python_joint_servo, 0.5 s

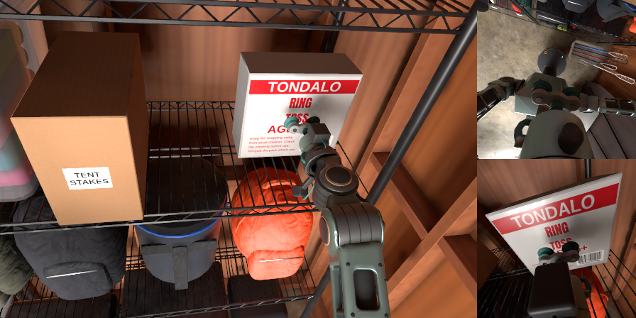R joints 135 68 70 70 25 -3 -83, 687 -600 139, 100 0 1, 0 -100 -1, 40. L joints 170 2 55 62 -23 -115 75, 319 -5 235, 0 0 -100, 0 -100 0, 40. Torso joints 816. Camera 154 -336 544, 71 -18 -68, -16 -98 10
right.servo_j([2.354, 1.193, 1.220, 1.223, 0.440, -0.048, -1.444])
right.gripper.move(0.040)
left.servo_j([2.959, 0.029, 0.957, 1.078, -0.398, -2.010, 1.312])
left.gripper.move(0.040)
torso.move(0.816)

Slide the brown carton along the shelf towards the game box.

right.servo_j([2.499, 1.372, 1.234, 1.734, 0.611, 0.253, -1.313])
left.servo_j([2.960, 0.028, 0.958, 1.077, -0.398, -2.010, 1.312])
